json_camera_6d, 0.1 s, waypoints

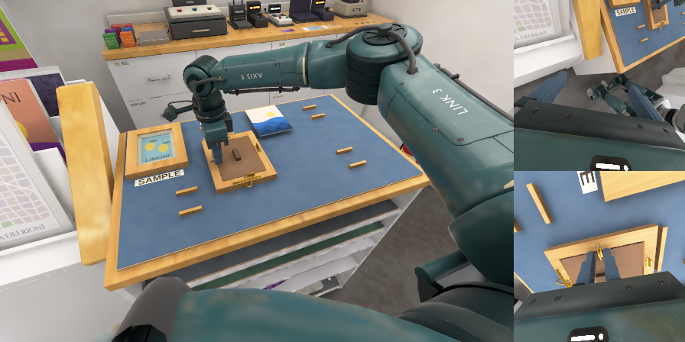R -102 -38 589, 0 70 72, -33 -68 66, 16. L -487 91 268, 45 29 85, 89 -5 -45, 110. Base. Head -20 46. Camera 440, 0 -70 -72
{"right": {"position": [-0.102, -0.038, 0.589], "rotation": [-0.942, 0.239, -0.234, -0.335, -0.677, 0.655], "gripper": 0.016}, "left": {"position": [-0.487, 0.091, 0.268], "rotation": [0.088, -0.957, 0.277, 0.890, -0.050, -0.453], "gripper": 0.110}, "base": [0.000, 0.000, 0.000], "head": [-0.349, 0.801]}

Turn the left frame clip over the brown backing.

{"right": {"position": [-0.103, -0.038, 0.589], "rotation": [-0.949, 0.224, -0.222, -0.316, -0.681, 0.660], "gripper": 0.019}, "left": {"position": [-0.487, 0.091, 0.268], "rotation": [0.088, -0.957, 0.277, 0.890, -0.049, -0.453], "gripper": 0.110}, "base": [0.000, 0.000, 0.000], "head": [-0.348, 0.802]}
